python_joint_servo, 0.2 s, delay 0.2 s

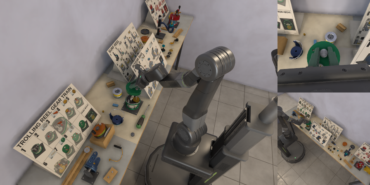R joints 35 11 124 -108 -27 -105, 468 -143 1002, 69 5 -72, 14 -99 6, 21. Torso joints 394. Base. Camera 151 523 1822, 24 -59 -77, -92 -38 0
arm.servo_j([0.611, 0.186, 2.156, -1.890, -0.477, -1.836])
arm.gripper.move(0.021)
torso.move(0.394)
base.move(0.000, 0.000, 0.000)

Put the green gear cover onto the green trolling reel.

arm.servo_j([0.832, 0.209, 2.175, -2.073, -0.760, -1.979])
arm.gripper.move(0.000)
